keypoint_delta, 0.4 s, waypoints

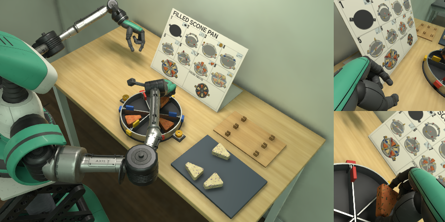R -6 1053 1007, 3 100 7, 30 -8 95, 40, tips 15 8 125, 16 81 126, 7 43 69, -10 41 61, -21 40 56. L -126 1021 1299, 4 74 -68, -100 -2 -8, 9, tips 15 -30 124, 16 -64 125, 6 -43 74, -10 -40 66, -21 -39 60. Base. Camera 2002, 1 75 67, 100 -1 0

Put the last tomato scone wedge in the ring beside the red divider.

R470515539506498514488500487t500503500i500497500m500500501r500500500l500500500 L500499500495500499504500500t500501500i500500500m500500500r500500500l500500500 B500500500
